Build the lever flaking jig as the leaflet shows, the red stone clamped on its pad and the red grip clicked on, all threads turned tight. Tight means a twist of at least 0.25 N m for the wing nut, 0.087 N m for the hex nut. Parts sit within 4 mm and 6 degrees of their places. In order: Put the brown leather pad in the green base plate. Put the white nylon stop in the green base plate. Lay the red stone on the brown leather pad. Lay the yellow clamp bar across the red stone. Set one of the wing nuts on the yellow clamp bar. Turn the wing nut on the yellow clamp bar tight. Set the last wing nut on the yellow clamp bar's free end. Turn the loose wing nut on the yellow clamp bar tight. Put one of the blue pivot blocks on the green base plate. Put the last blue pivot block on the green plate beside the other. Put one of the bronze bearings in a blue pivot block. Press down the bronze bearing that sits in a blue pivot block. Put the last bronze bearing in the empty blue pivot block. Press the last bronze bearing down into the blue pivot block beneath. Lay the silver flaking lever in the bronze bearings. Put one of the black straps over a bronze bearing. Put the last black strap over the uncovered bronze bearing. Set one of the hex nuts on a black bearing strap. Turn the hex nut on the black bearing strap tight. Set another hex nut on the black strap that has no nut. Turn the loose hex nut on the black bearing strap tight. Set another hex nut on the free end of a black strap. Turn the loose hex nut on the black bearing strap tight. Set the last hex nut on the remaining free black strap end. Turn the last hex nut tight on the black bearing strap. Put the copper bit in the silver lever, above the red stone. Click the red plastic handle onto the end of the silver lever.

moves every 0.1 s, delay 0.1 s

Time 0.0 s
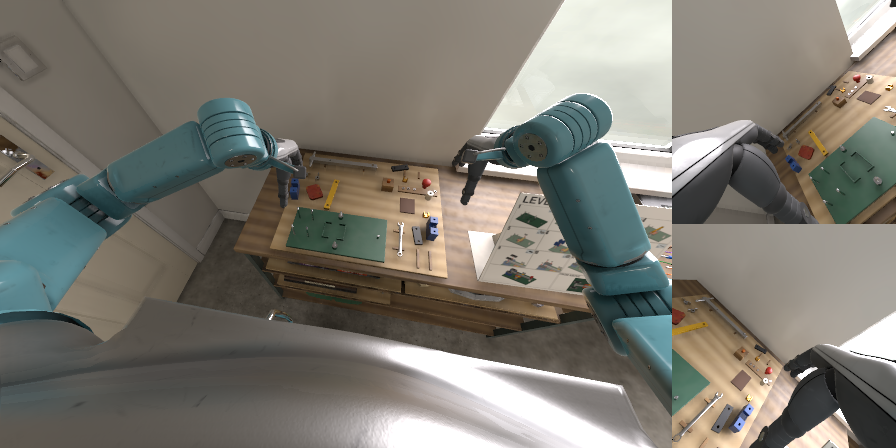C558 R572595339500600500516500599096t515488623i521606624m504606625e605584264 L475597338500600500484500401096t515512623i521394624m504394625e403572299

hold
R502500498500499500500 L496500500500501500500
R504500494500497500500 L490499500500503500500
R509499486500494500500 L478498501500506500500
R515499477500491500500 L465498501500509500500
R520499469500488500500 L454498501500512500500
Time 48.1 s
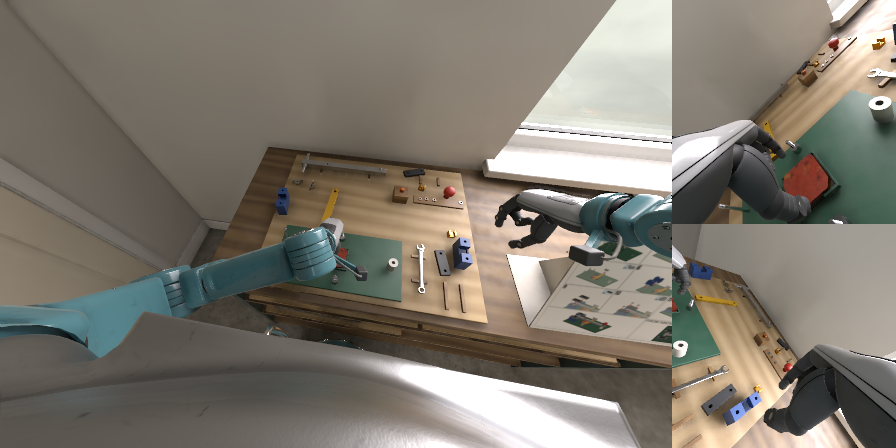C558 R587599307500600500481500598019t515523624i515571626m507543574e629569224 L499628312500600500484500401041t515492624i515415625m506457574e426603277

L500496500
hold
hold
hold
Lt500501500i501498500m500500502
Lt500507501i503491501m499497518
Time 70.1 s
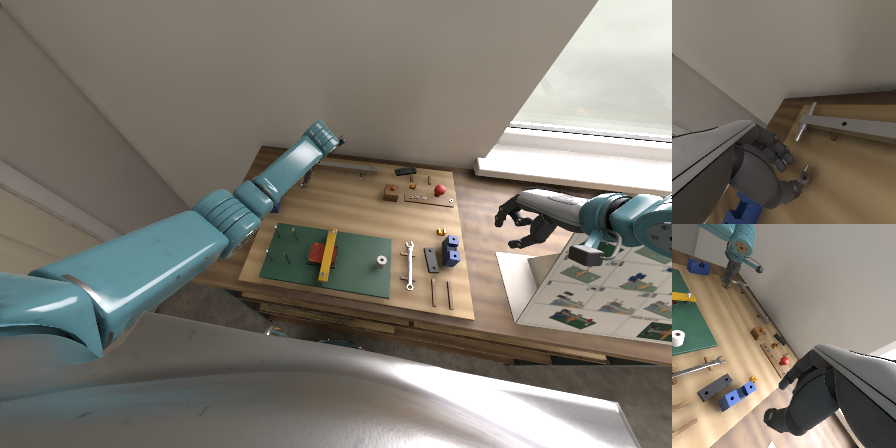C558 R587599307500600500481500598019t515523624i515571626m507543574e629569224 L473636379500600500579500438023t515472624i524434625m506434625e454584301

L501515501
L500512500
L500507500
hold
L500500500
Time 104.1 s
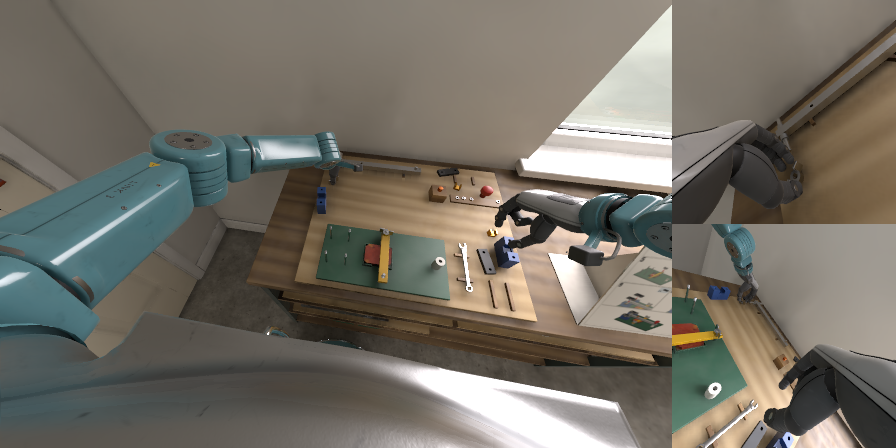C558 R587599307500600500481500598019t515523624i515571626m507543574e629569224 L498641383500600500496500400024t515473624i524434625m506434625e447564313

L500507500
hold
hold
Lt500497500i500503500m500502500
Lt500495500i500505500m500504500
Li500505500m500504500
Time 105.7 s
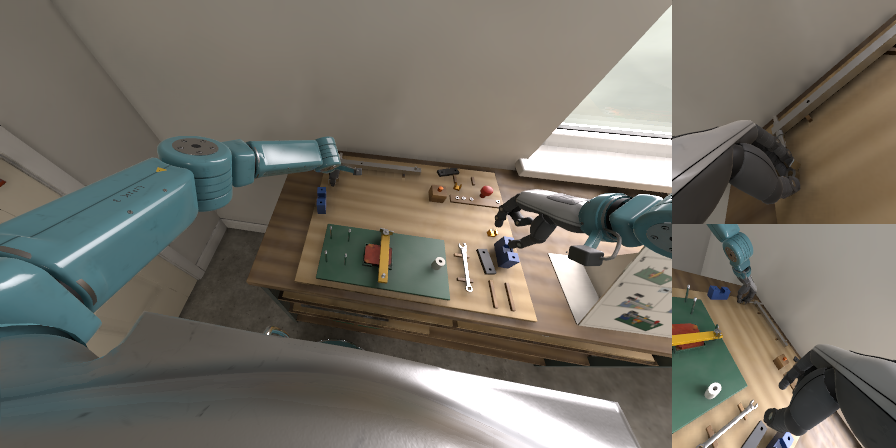C558 R587599307500600500481500598019t515523624i515571626m507543574e629569224 L498642383500600500496500400009t514467624i524442626m507443625e448565313

Lt502490498i498506498m500504498
Lt502489497
hold
Li499507498m499504498
Lt503488497
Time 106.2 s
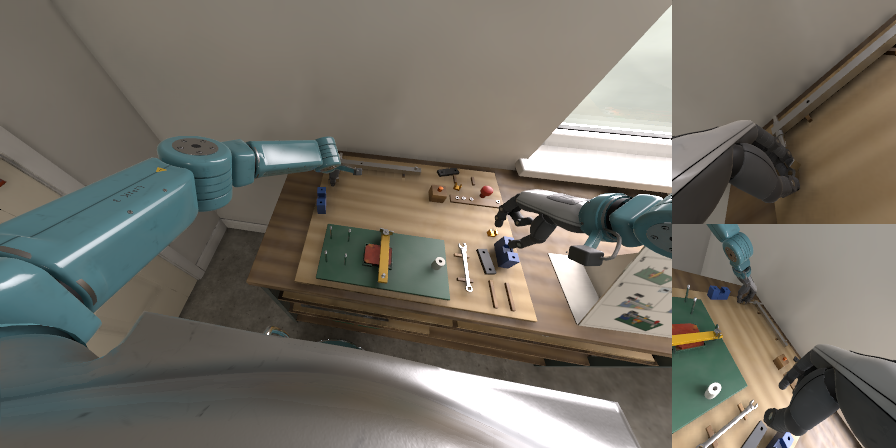C558 R587599307500600500481500598019t515523624i515571626m507543574e629569224 L498642383500600500496500400009t514467625i524442626m507443625e448565313

L500498500
L500495500t503488496i498507497e499494502
L500488500i498508497
L500480500
L499474500i498509497m500504498
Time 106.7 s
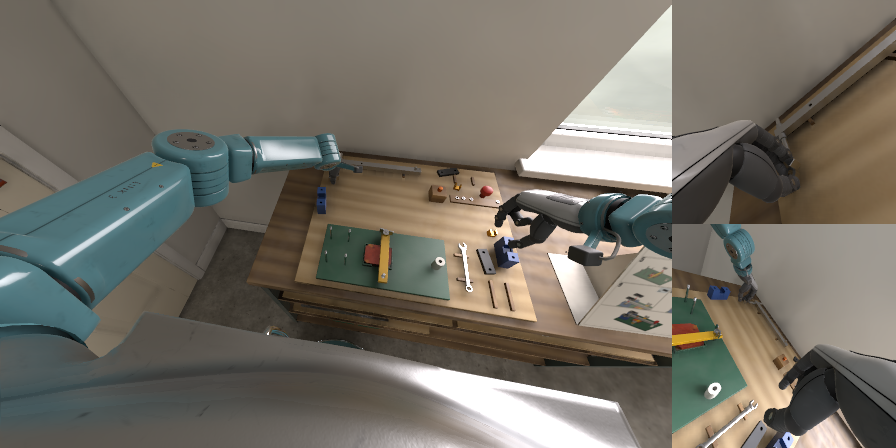C558 R587600307500600500481500598019t515523624i515571626m507543574e629569224 L498638383500600500496500400009t515466624i525442626m506443625e446562314

L500470501t502488496
L500473500
L501480500t502487496
L500489500
L500495500
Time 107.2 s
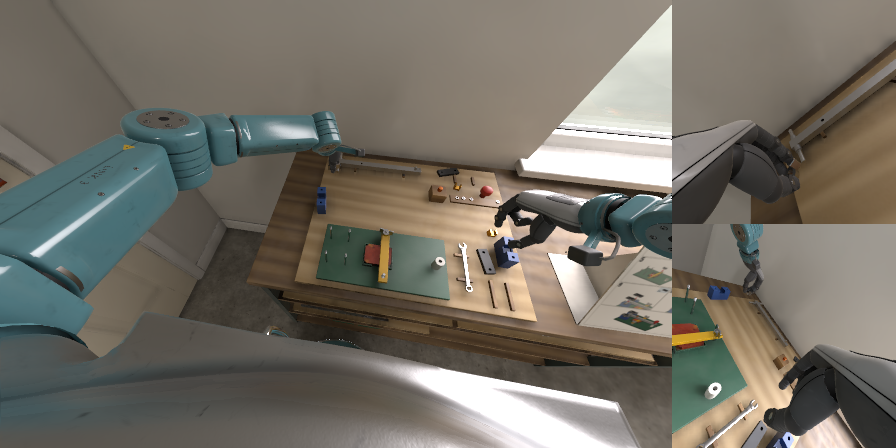C558 R587600307500600500481500598019t515523624i515571626m507543574e629569224 L498626383500600500496500400008t515466624i525442626m506443625e442556316

Li497510496
L500500500
hold
B499500500
B491500500
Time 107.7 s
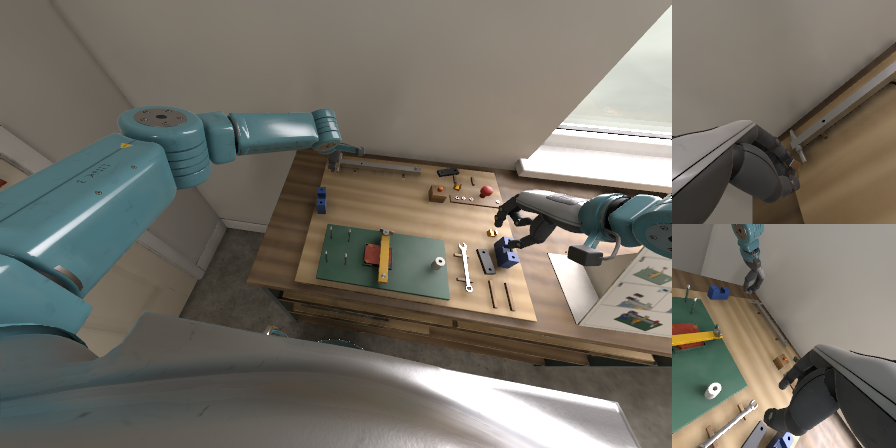C558 R587600307500600500481500598019t515523624i515571626m507543574e629569224 L498626383500600500496500400008t515466624i524442626m506443625e442556316

B476500500
B461501500
B453501500
B454501500
B464500500
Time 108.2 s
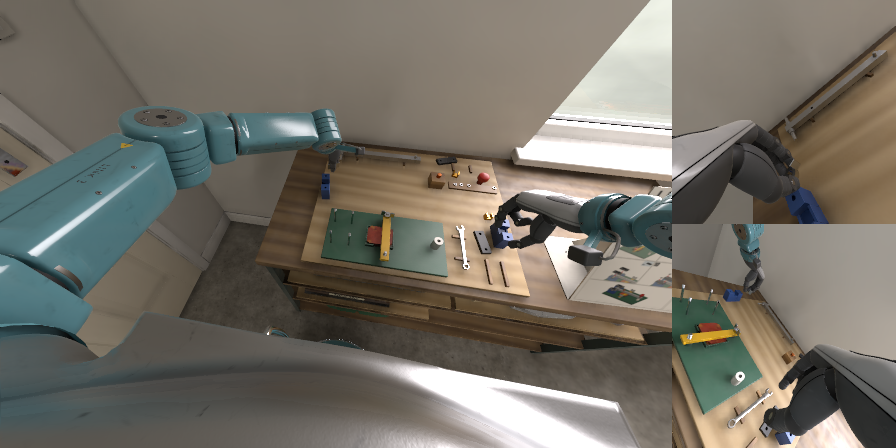C557 R587599307500600500481500598019t515523624i515571626m507543574e629569224 L499626383500600500496500400009t515466624i524442626m506443625e442556316

B480500500
hold
hold
hold
hold
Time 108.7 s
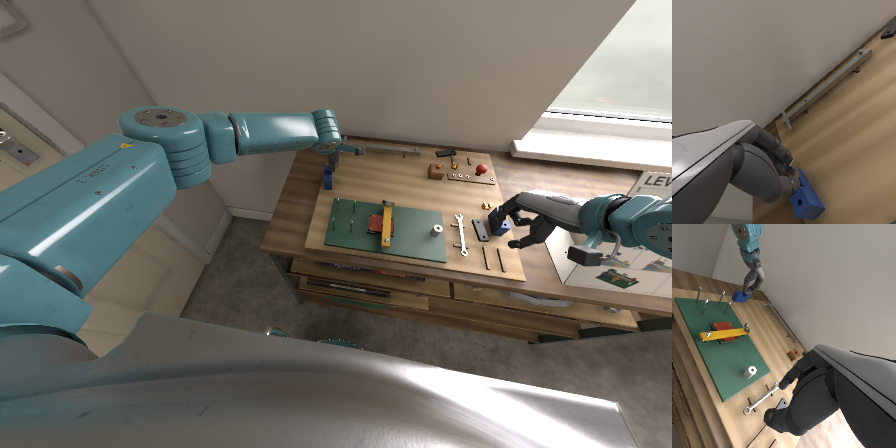C558 R587600307500600500481500598019t515523624i515571626m507543574e629569223 L498626383500600500496500400009t515466624i524442626m506443625e442556315

hold
hold
hold
L501494499
L502488496500499500500
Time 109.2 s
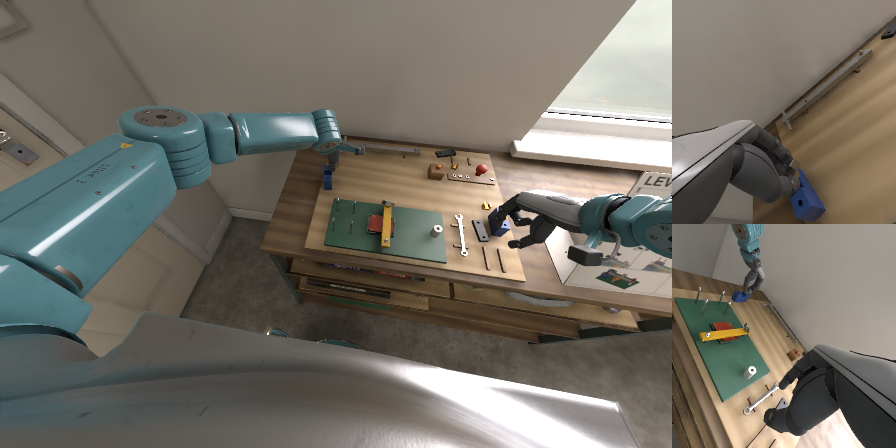C558 R587599307500600500481500598019t515523624i515571626m507543574e629569224 L499625383500600500496500400009t515466624i524442626m506443625e441555316

L508484485500497500500
L515485473500495500500
L522491462500493500500
L526497456500492500500e514499501
L528500453499491500500
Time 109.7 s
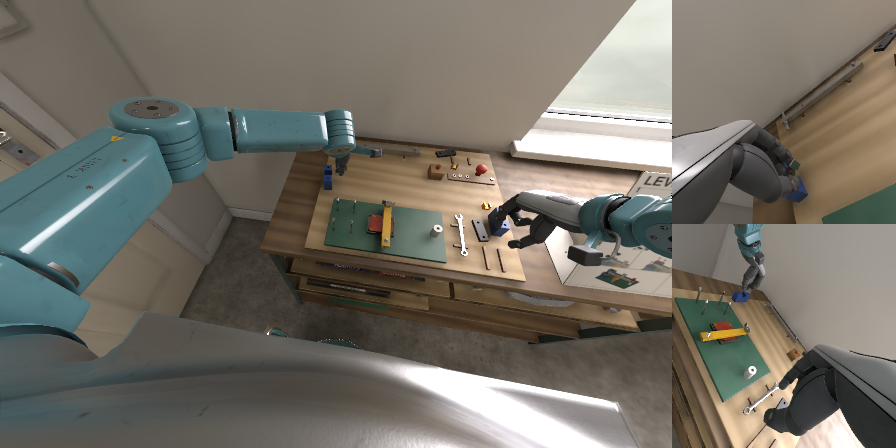C558 R587599307500600500481500598019t515523624i515571626m507543574e629569224 L507620368500600501506501400009t515466624i524442626m506443625e442553316

L528500453499491500500
L528500453499491500500
L528500453500492501500
L528500453500492501500e532505493
L527500453500491500500e534504492
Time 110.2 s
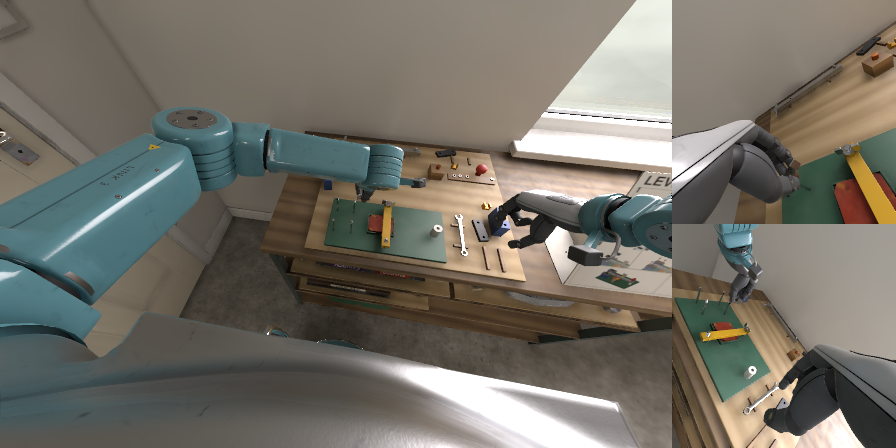C558 R587599307500600500481500598019t515523624i515571626m507543574e629569224 L521619346500600500520501402008t515466624i524442626m506443625e452556315

L527501453499491500500e534514487
L526503455499492500500e533522483
L521510464500493500500
L515518475500495500500e520521484
L508519487e511519487
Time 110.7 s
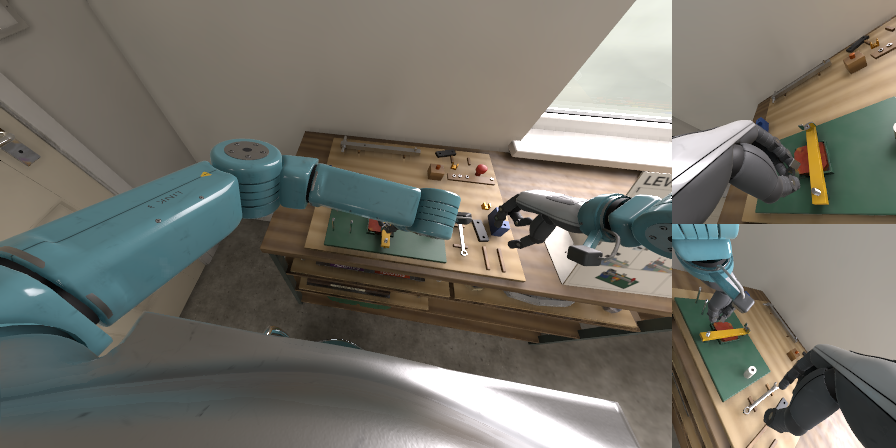C557 R587600307500600500481500598019t515523624i515571626m507543574e629569224 L534623323500600500535500406008t515466624i524442626m506443625e471565307

L503516495e503515491
L500509499e500508496
hold
hold
hold
hold
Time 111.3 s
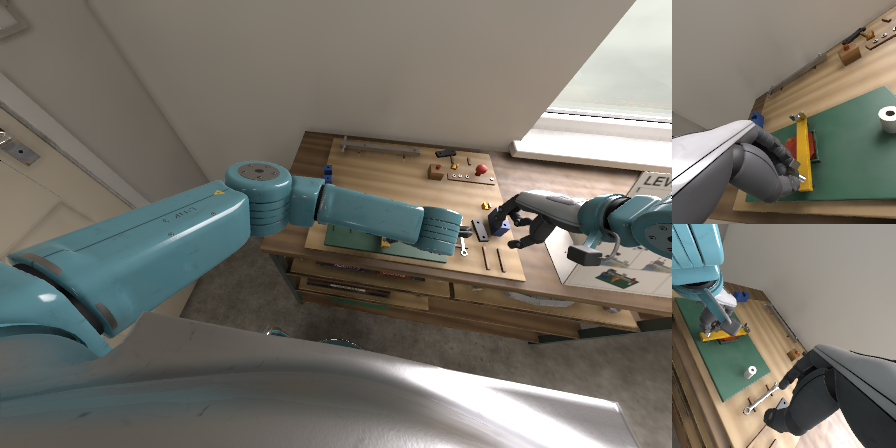C558 R587600307500600500481500598019t515523624i515571626m507543574e629569224 L535628321500600500535500406008t515466624i524442626m506443625e472569304

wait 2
L500501500501500501500t503487496i498511496m500503499
L500503500
L501505500502500501500
L500506500502500501500e502508495
L500506500
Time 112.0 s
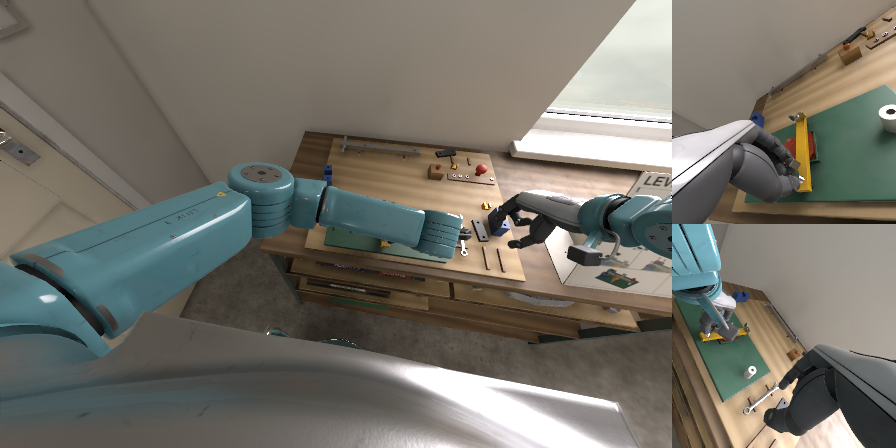C558 R587600307500600500481500598019t515523624i515571626m507543574e629569224 L535629322498600502535503406009t515466624i524442626m506443625e472570304

L500506499
L500506500
L500506500
L500505500e500506497
L500503500
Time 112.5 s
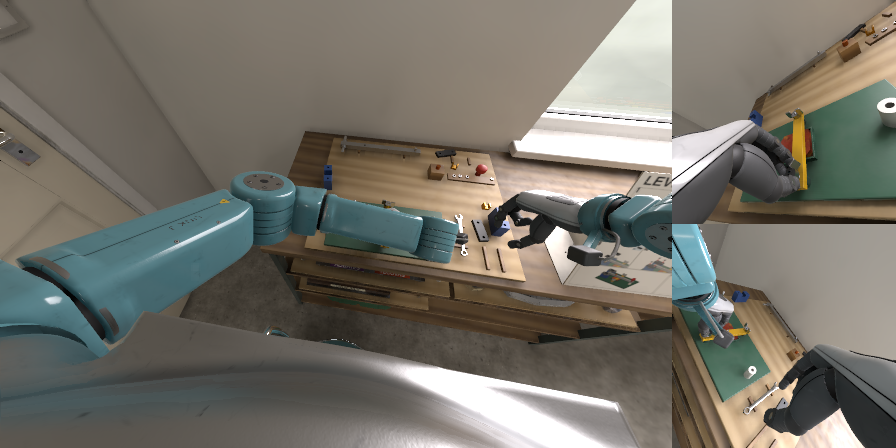C558 R587600307500600500481500598019t515523624i515571626m507543574e629569224 L535633322498600502535503406009t515466624i524442626m506443625e473573302

hold
L500500500
hold
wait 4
L501500500500503500500
L501501500500510500500
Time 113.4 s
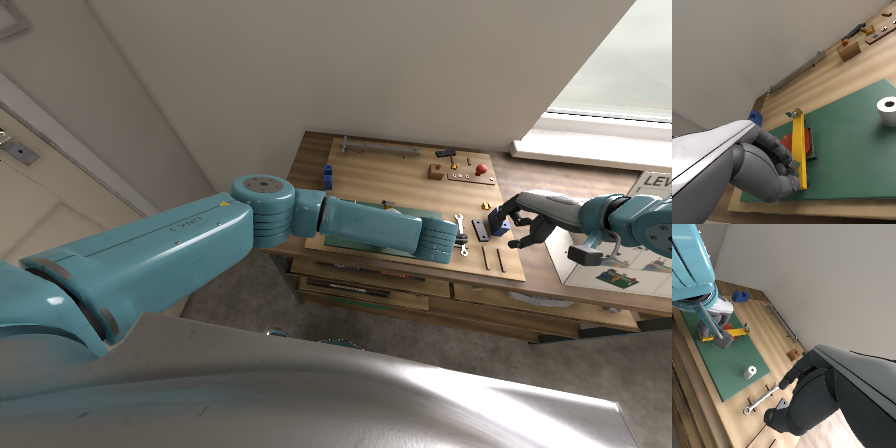C558 R587599307500600500481500598019t515523624i515571626m507543574e629569224 L535632322498600503535503406009t515466624i524442626m506443625e472574302

L501501500500516500500
L500501500500519500500
L501501500500519500500
L501502500500519500500
L501502500500517500500
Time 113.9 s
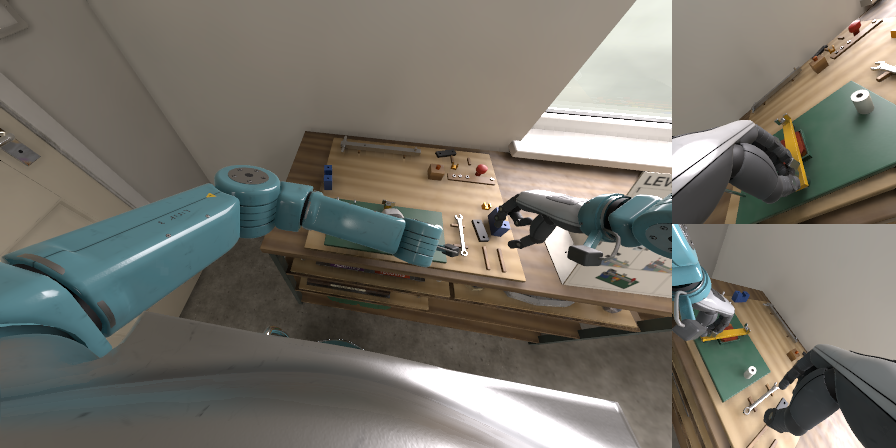C557 R587599307500600500481500598019t515523624i515571626m507543574e629569224 L535633322499600504503504400009t515466624i524442626m506443625e465572306

hold
L501501500500503500500
hold
hold
L500500500
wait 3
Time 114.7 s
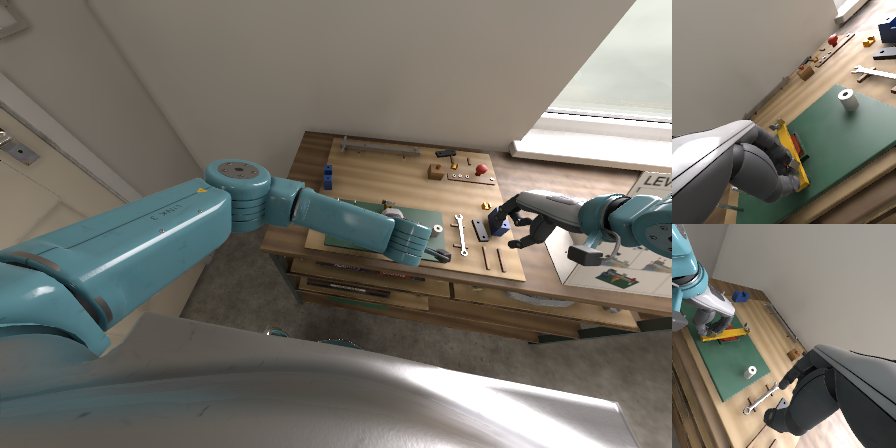C558 R587599307500600500481500598019t515523624i515571626m507543574e629569224 L534632322499600504494504400009t515466624i524442626m506443625e462571307

L500500500
hold
Lt501487496m500502499
hold
Lt501490497i498509497
L501501500t501496499i499503499m500501500
L501502500t500501500i500499500m500499500e499506497
Lt500501500
Lt500501500i500498500m500498500
Lt501502500i500498500m500497500
Lt501505500i500494500m500494500
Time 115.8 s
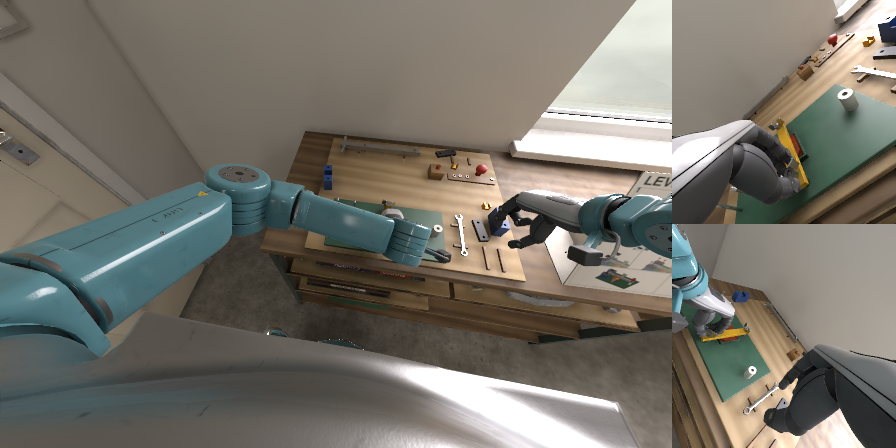C558 R587600307500600500481500598019t515523624i515571626m507543574e629569224 L535633322499600504494504400014t515469624i524439626m506441625e462573306

Lt500510500i500489500m500487500
Li500490500m500488500
hold
hold
hold
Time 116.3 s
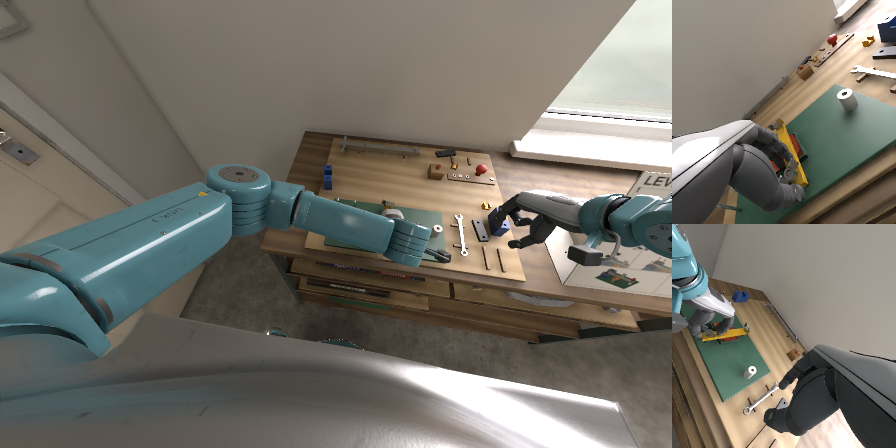C558 R587600307500600500481500598019t515523624i515571626m507543574e629569224 L535633322499600504494504400036t515478624i524428626m506427625e462573306

hold
Lm500501500
L500500501499500500500e498505498
Le497506498
L500500501499500500500
L500499501499500499500
hold
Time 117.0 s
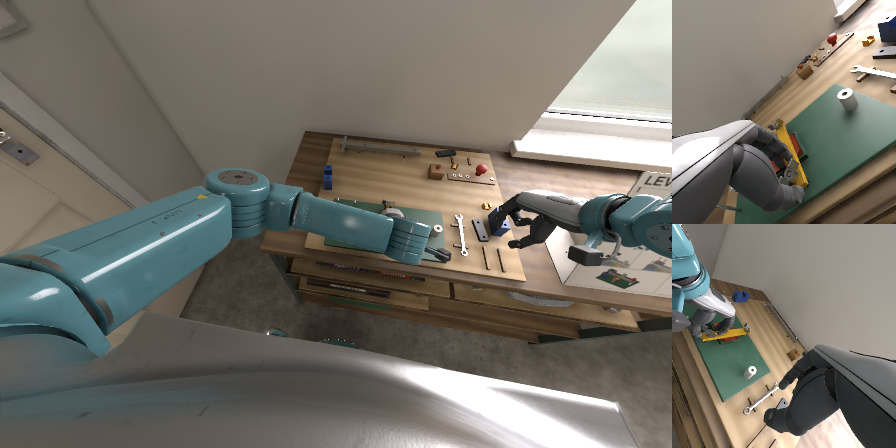C558 R587599307500600500481500598019t515523624i515571626m507543574e629569224 L535633322499600502494502400036t515479624i524428626m506428625e461574306

L500500501498500500500
L500500501498500500500
L499500503
L496500505
L494500506
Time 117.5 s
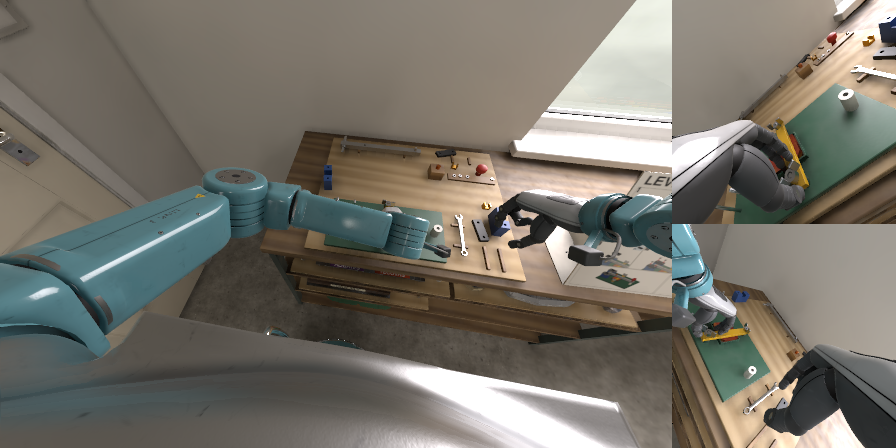C558 R587599307500600500481500598019t515523624i515571626m507543574e629569224 L535633322500600500494500400036t515479624i524428626m506428625e461574306

L493500507
L493500509
L493500511
L495500514
L499501516500500500500
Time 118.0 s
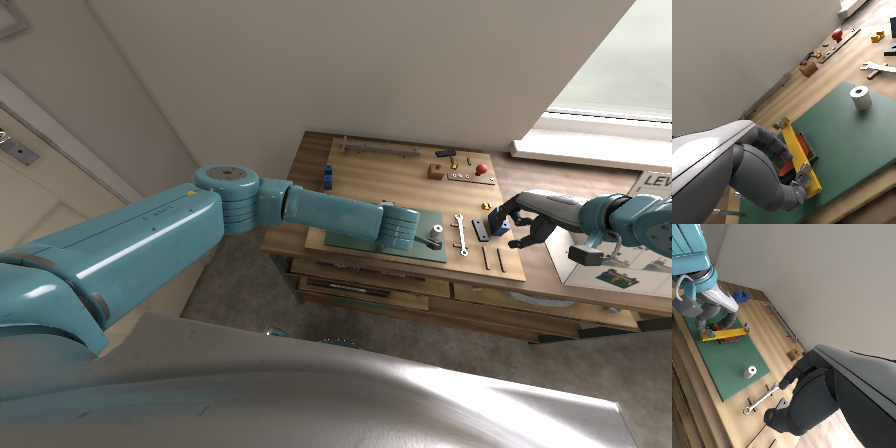C557 R587599307500600500481500598019t515523624i515571626m507543574e629569224 L531632327500600500494500400039t517482625i524428626m506428625e457573308

L505501515t498495499
L511500512t499494499
L515499507t500493499
L516499502t502494499
L515499495t504495500e513506492
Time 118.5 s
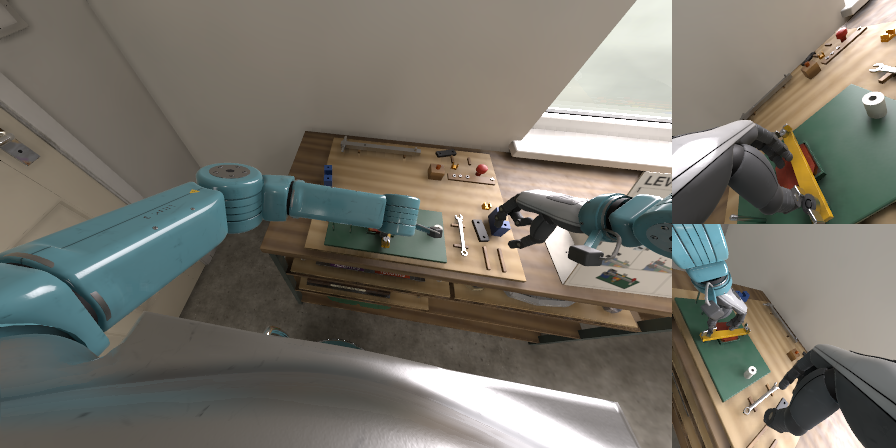C558 R587599307500600500481500598019t515523624i515571626m507543574e629569224 L534633333500600500494500400037t511480624i524428626m506428625e460573307

L513500490t506497500e511508491
L509501486t506499501
L505501484t506502501
L499501484t505505501
L494502486t503507501
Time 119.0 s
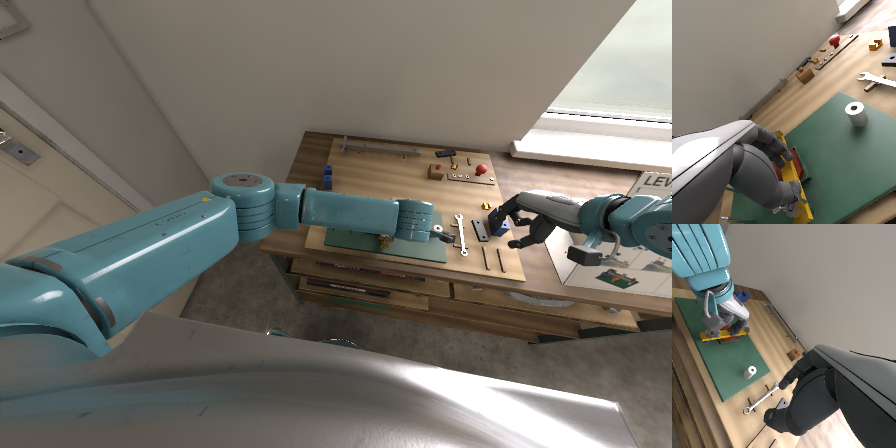C558 R587600307500600500481500598019t515523624i515571626m507543574e629569224 L539632329500600500494500400028t516471623i524428626m506428625e464575304

L490502490t501508501
L489501493t498508501
L487500498t497507501
L487500502t496505500
L488501507t495504500
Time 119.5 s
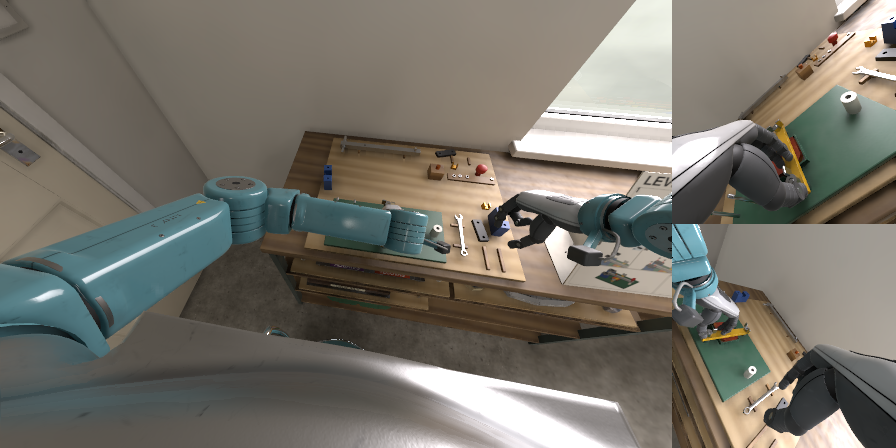C558 R587600307500600500481500598019t515523624i515571626m507543574e629569224 L534633324500600500494500400037t520480625i524428626m506428625e458577305

L490501511t494502500
L494500514t494499500
L500500516t495497499
L506500516t496495499
L510499513t497493499
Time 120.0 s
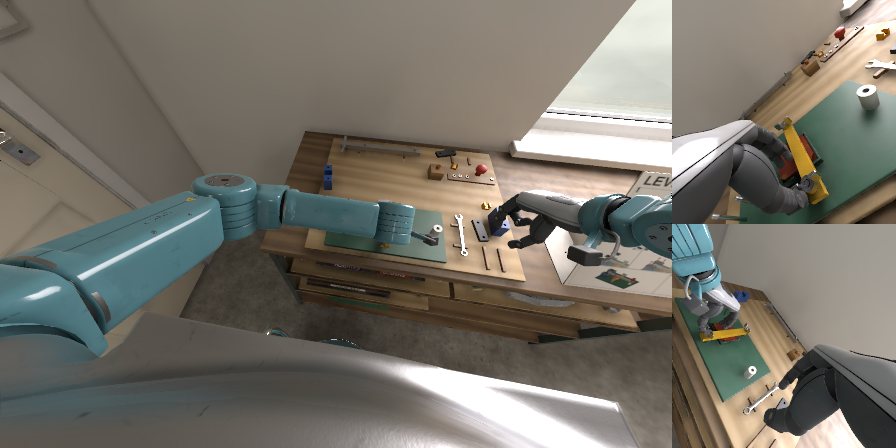C557 R587600307500600500481500598019t515523624i515571626m507543574e629569224 L531633330500600499494499400043t514486625i524428626m506428625e457576306

L514499508t499491499
L516499503t503491499e516495498
L516499496t505492500
L515499492t508494500
L511500492t509497501
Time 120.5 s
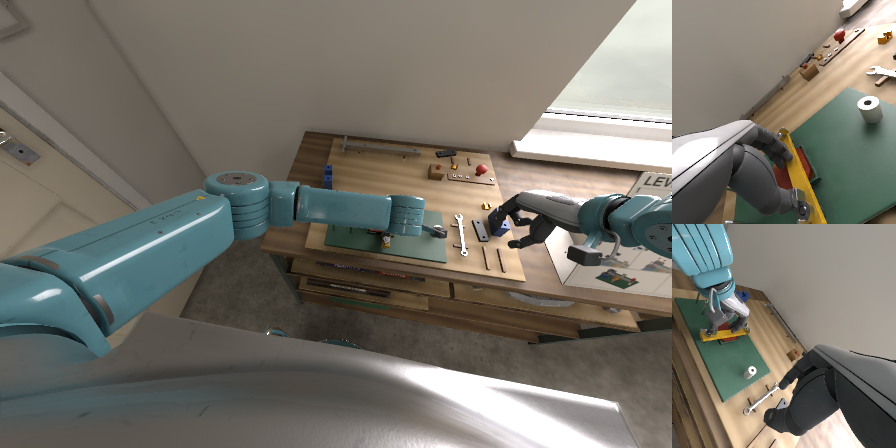C558 R587600307500600500481500598019t515523624i515571626m507543574e629569224 L537633332500600500494500400032t509475623i524428626m506428625e464575305

Lt509501501
Lt507504501
Lt504505501
Lt503506501
L502500498t501507501
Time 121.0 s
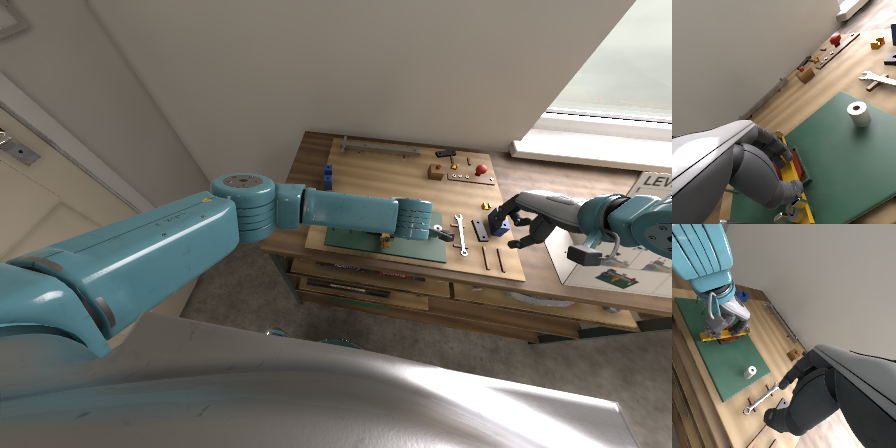C558 R587600307500600500481500598019t515523624i515571626m507543574e629569224 L539633331500600500494500400030t518473624i524428626m506428625e464575304

L502500493t501507501
L502500487t500507500
L499500485t499507500
L495500486
L491500490t498505500
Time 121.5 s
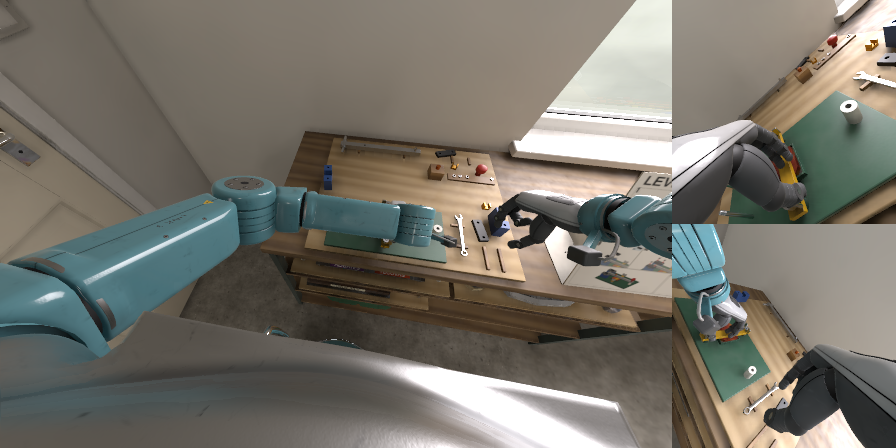C558 R587600307500600500481500598019t515523624i515571626m507543574e629569224 L539633326500600500494500400036t518479624i524428626m506428625e463576304

L489500494t497503500
L488500498t496502500
L487500501t495501501
L488500506t495500500
L490501510t495499500e490496506
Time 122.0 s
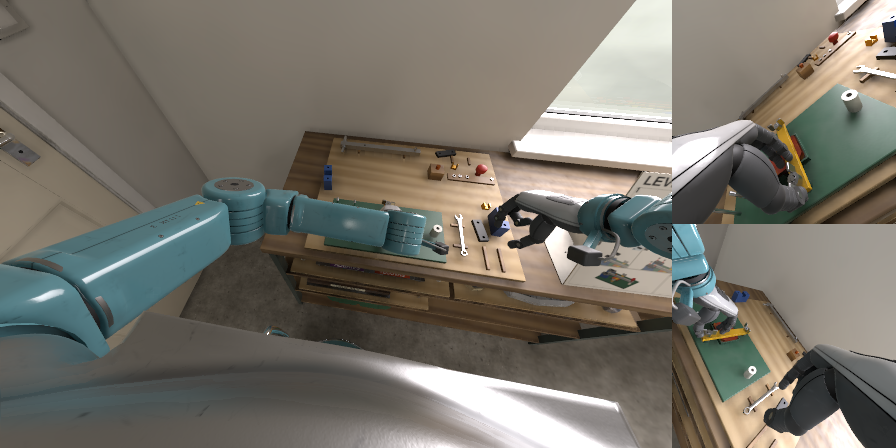C558 R587600307500600500481500598019t515523624i515571626m507543574e629569224 L533633324500600500494500400040t517483625i524428626m506428625e458577305

L494501514t496497500
L498500516t496496500
L504499515t497495500
L509499513t499493499
L514499508t500492499
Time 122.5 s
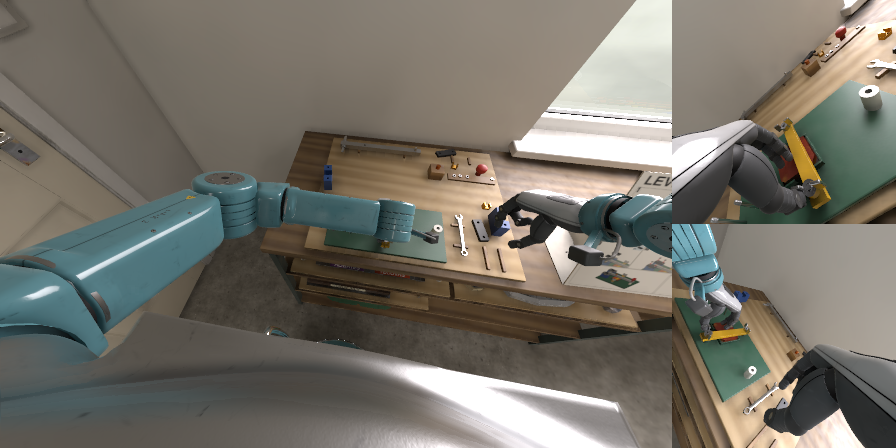C557 R587599307500600500481500598019t515523624i515571626m507543574e629569224 L532633331500600500494500400041t512484625i524428626m506428625e458575306

L516500504t503492499
L517500497t505493499
L515500492t507495500
L511500487t508497500
L506500484t508502501
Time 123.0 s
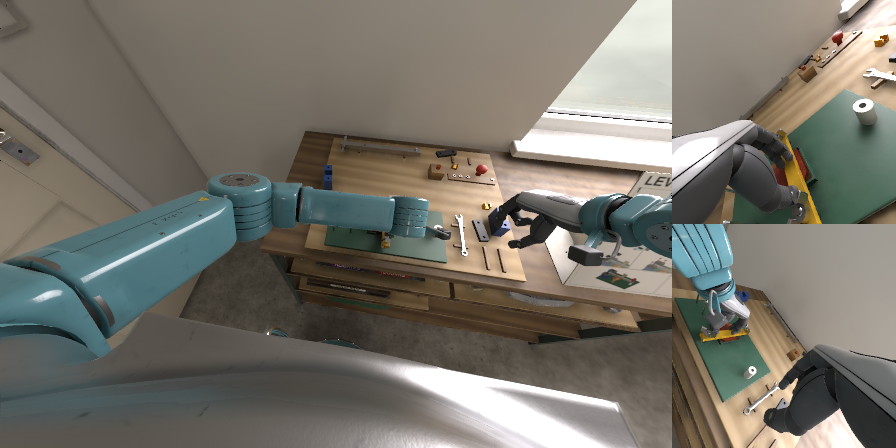C558 R587599307500600500481500598019t515523624i515571626m507543574e629569224 L538633331500600500494500400029t511472623i524428626m506428625e464575304

L501501483t507505501
L496501485t505507501e497501500
L491501489t502508501
L489500493t499508501
L488501497t497507501
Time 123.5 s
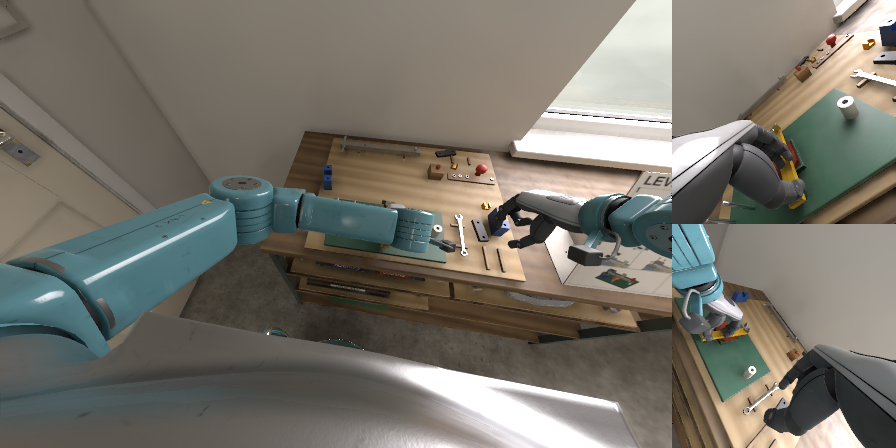C558 R587600307500600500481500598019t515523624i515571626m507543574e629569224 L537633324500600500494500400033t521476624i524428626m506428625e462576304

L487501501t496505501
L488500506t495503500
L489500510t494502500
L493500513t494501500
L498500516t494498500
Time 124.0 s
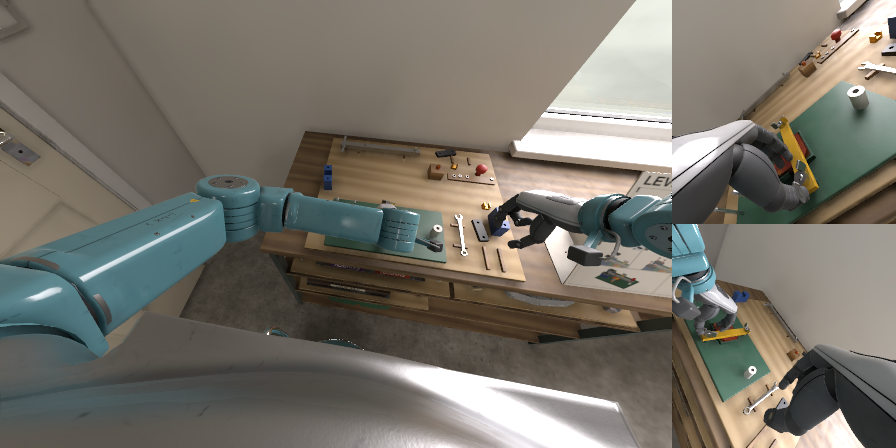C558 R587600307500600500481500598019t515523624i515571626m507543574e629569224 L531633326500600500494500400040t518483625i524428626m506428625e456577306

L505500516t495496499
L509500514t496494499
L513499509t498492499
L516499504t502491499
L517499497e516496497
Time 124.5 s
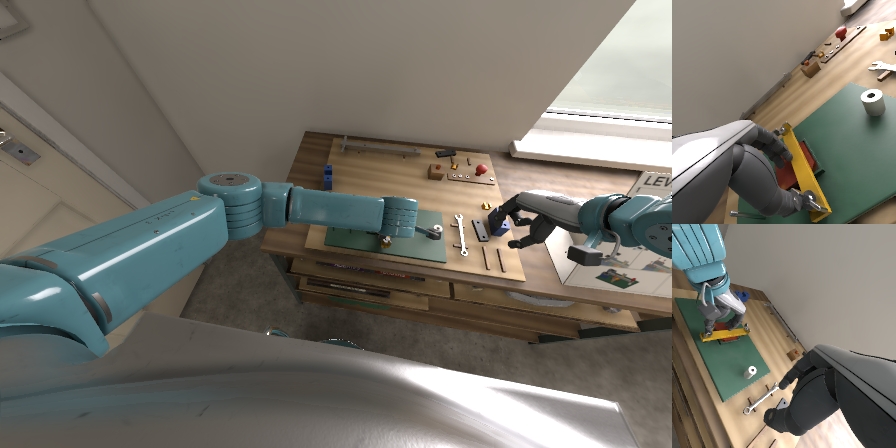C558 R587599307500600500481500598019t515523624i515571626m507543574e629569224 L534634332499600500494500400039t508482624i524428626m506428625e461575305

L516499492t508494500
L513499487t510497501
L508499484t511500501
L502501483t509505501
L496501485t506507501
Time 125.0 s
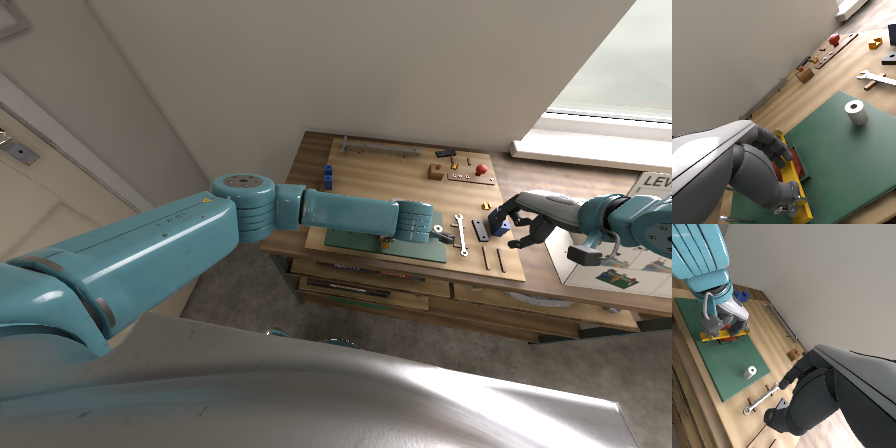C558 R587600307500600500481500598019t515523624i515571626m507543574e629569224 L539633329500600500494500400028t514471623i524428626m506428625e464575304

L492501489t503508501
L490501493t500508501
L488501497t497507501
L486500501t495506501
L490500502t494504501
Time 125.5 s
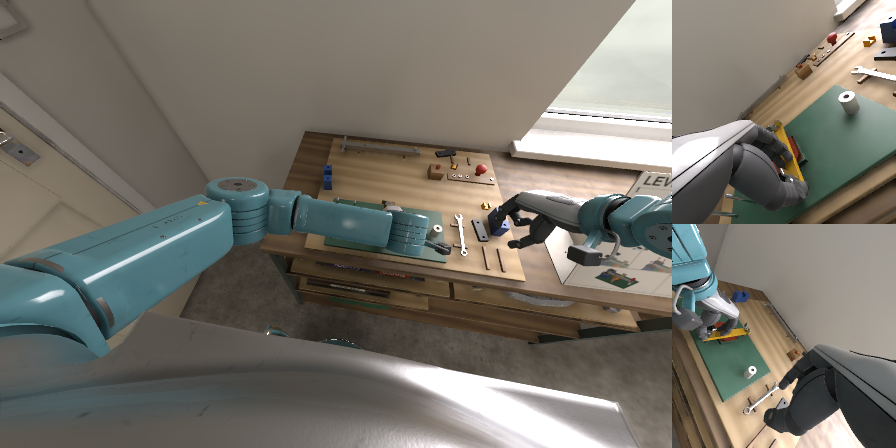C558 R587600307500600500481500598019t515523624i515571626m507543574e629569224 L534634324500600500494500400036t521479624i524428626m506428625e459577304

Lt493502500
Lt493500500
Lt494499499
Lt495498499
Lt497496499
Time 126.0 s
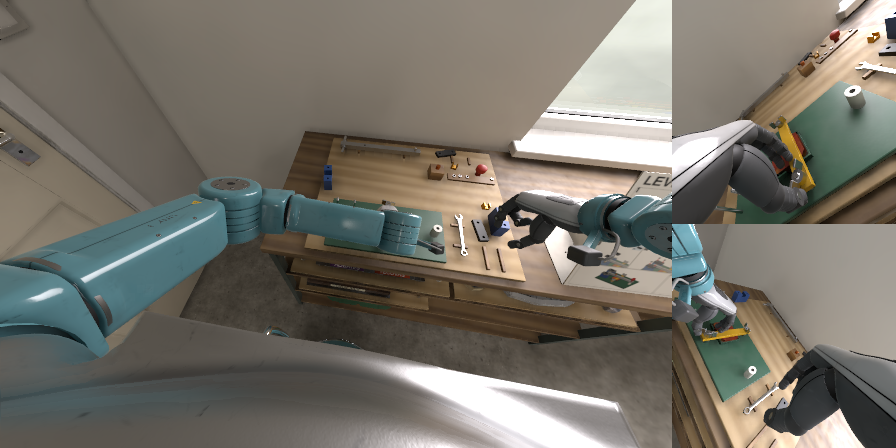C558 R587600307500600500481500598019t515523624i515571626m507543574e629569224 L533634324500600500494500400040t515483625i524428626m506428625e458577305

hold
L500499501500499500500t501498500i500507500m500505501
L500499500500498500500m500510501
L500499499500495500500i500507499m500507500
L501499498500491500500i500506500m500506500
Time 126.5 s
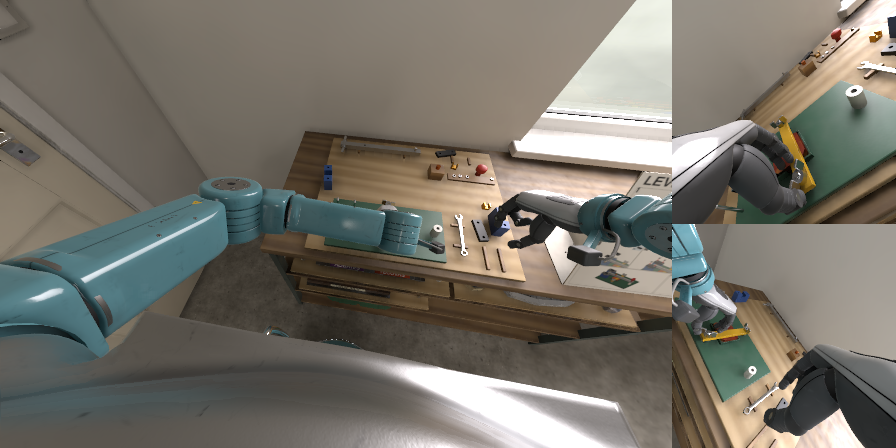C558 R587600307500600500481500598019t515523624i515571626m507543574e629569224 L533633324500600500497500400034t514483625i524434626m506435626e459578304

L501499497500488500500t502486498i499507498m500504498e512501496
L501499495500486500500t503468491i498515495m499513494
L501499495500486500500t506453479i496523490m499521488
L501499497501487500500t505457477i497521490m499520489
L500500499500489501500t505466480i498520491m500513494
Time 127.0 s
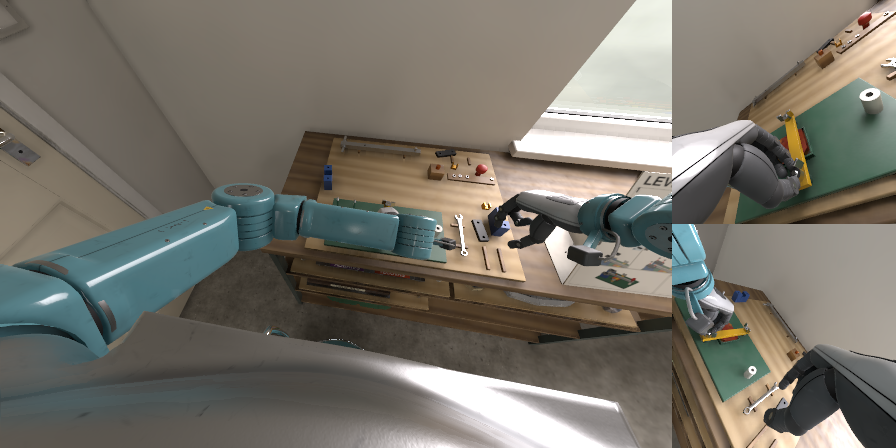C557 R587600307500600500481500598019t515523624i515571626m507543574e629569224 L533633322501600500517500401000t516463621i521446623m505449620e464579302

L498501499500492501500t503471484i501519492m501508497
L499501499t502477488i500515494m500506498
Lt500483492i500511495m499503499
L500501499499500500500t499490496i501507497m499500500
Lt497502501i501504498m501497501
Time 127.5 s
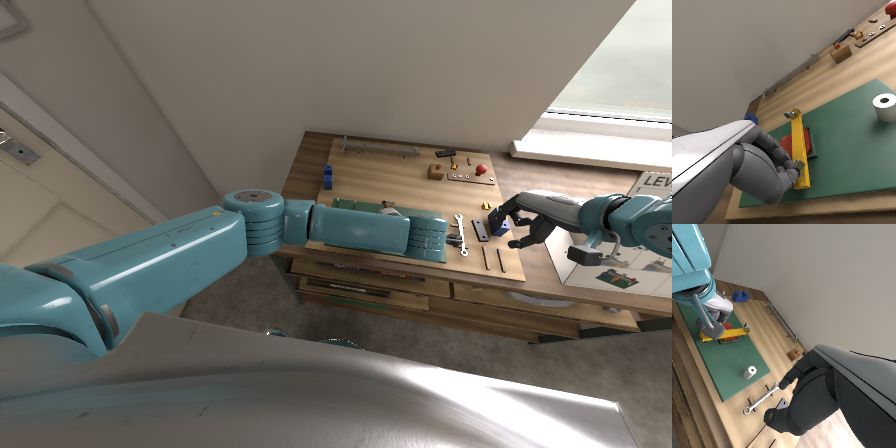C558 R587600307500600500481500598019t515523624i515571626m507543574e629569224 L533632322500600501529501404000t520457619i522446624m505451620e467579300

Lt496507503i500501500m501494503
L501502499500502500500t496511503i500499500m501493503
L501503498500508500500t496508504i500502501m500499503
L501504497499515500500t496508503m500501501
L500505497499518500500i500501501
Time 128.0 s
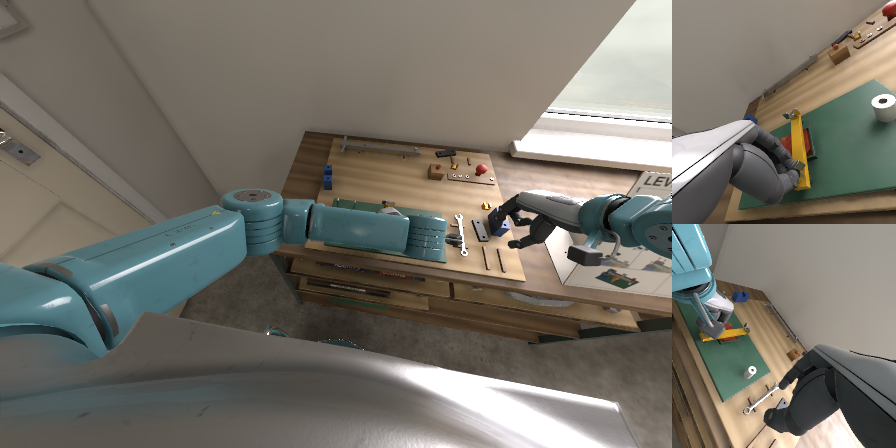C557 R587600307500600500481500598019t515523624i515571626m507543574e629569224 L534632322500600501522501403005t517465623i523445625m506445624e465579301

L501505497499519500500t499502501i500501500m500500501e485495509
L501506497499519500500t499502501m500499501
L500506498499520501500t500502501
L500505497499520501500t500500501i501492500m500493500
L500505497498519501500i501490500
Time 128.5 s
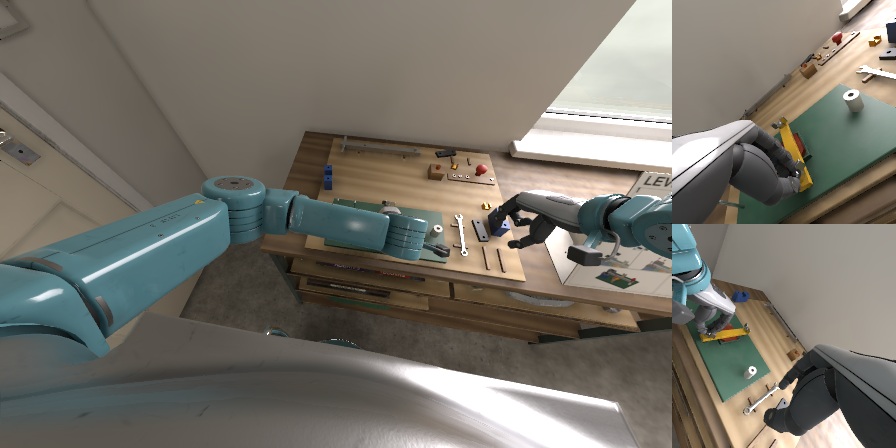C558 R587600307500600500481500598019t515523624i515571626m507543574e629569224 L534632322500600501490501401008t515469624i523446625m506445625e457576306

L501505497498512500500t500499500i501490500
L501504498499505500500i501492501
hold
L500500500i500501500
L500500500500502500500i500504500
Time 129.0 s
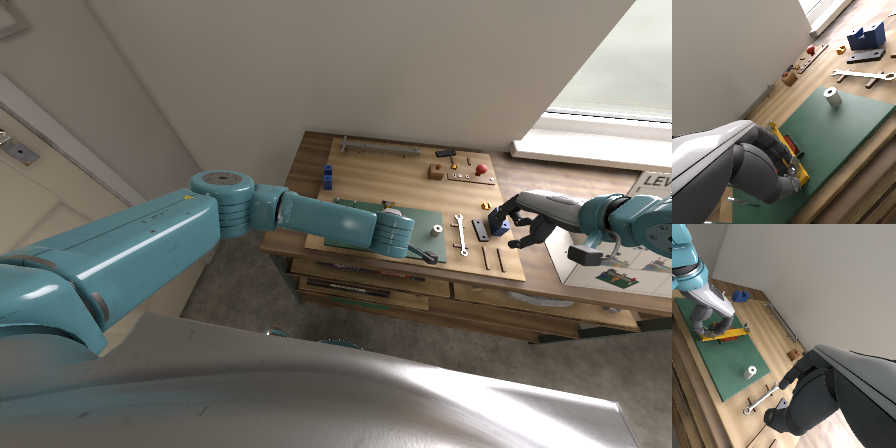C558 R587600307500600500481500598019t515523624i515571626m507543574e629569224 L533633321500600500476500403016t515467624i524435625m506439625e455576306

L500500500500508500500
L500500501500515500500
L500500501500518500500
L500500500500518500500i499503500
L500500500500518500500
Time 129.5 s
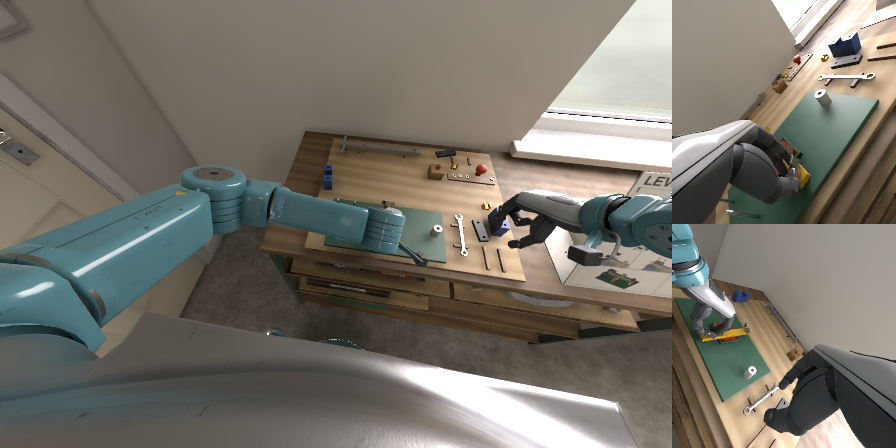C558 R587600307500600500481500598019t515523624i515571626m507543574e629569224 L534633322500600500456500410015t516468624i524437626m506439625e450574308

L500500501500518500500t499500500e488490506
L500500501499518499500i500504499
L500500501499518499500
L500500501500518500500t498499500i500504499
L501500500500518500500
